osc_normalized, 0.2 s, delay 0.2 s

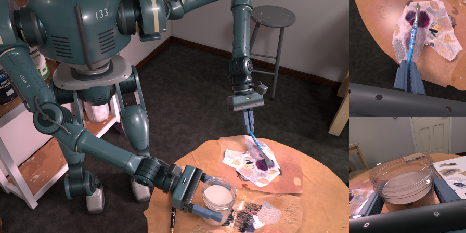R 606 264 70, 62 78 -9, 78 -62 0, 79. L 355 474 33, 60 1 -80, 3 -100 1, 4. Camera 963 26 746, -70 21 -68, 28 96 1

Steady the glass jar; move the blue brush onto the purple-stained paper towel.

[0.000, 0.000, 0.000, 0.000, 0.000, 0.000, -0.36, -0.001, 0.000, -0.007, 0.000, 0.000, 0.000, 1.00]
